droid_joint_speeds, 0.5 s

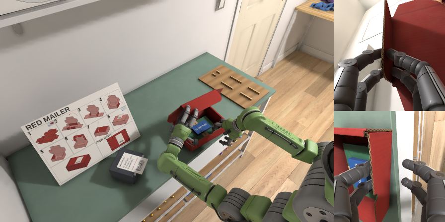R joints -25 -25 46 90 20 -105 -121, 488 -69 851, 46 -3 -89, -89 5 -46, 43, tips 19 -30 146, 18 30 147, -18 30 146, -18 -30 147. L joints 8 5 22 57 136 -89 -102, 605 39 1004, 41 -86 30, 52 -5 -85, 1, tips 18 2 145, 18 -15 146, -18 -6 146, -18 10 146. Torso joints 710. Base. Camera 161 537 1703, 53 -43 -73, -63 -77 0

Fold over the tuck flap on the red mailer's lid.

[0.00, 0.00, 0.00, 0.00, 0.00, 0.00, 0.00, 0.65, 0.000, 0.000, 0.000, 0.000, 0.000, 0.000, 0.000, 0.000, 0.000, 0.000, -0.002, -0.001, 0.00, 0.00, 0.00, 0.00, 0.00, 0.00, 0.00, 0.76, 0.000, 0.037, 0.002, 0.000, -0.032, 0.000, 0.000, -0.037, 0.000, 0.000, 0.031, 0.001, 0.000, 0.000, 0.000, 0.000]
